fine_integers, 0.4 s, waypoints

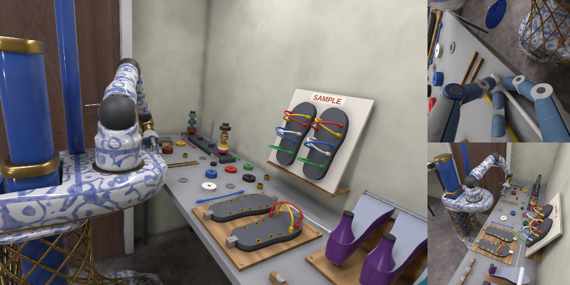R 262 292 18, -2 -78 -62, 2 62 -78, 12, tips 0 -13 147, 13 7 147, -13 7 147. Base. Camera -55 -769 451, 50 82 -29, 86 -49 9
26192,29205,1810,-392,-28191,13595,1221,0,-1337,14695,1262,719,14687,-1272,678,14689,0,0,0

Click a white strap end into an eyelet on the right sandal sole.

26192,29258,1528,-411,-28177,13638,0,0,-406,14706,521,329,14689,-528,330,14687,35,-19,1
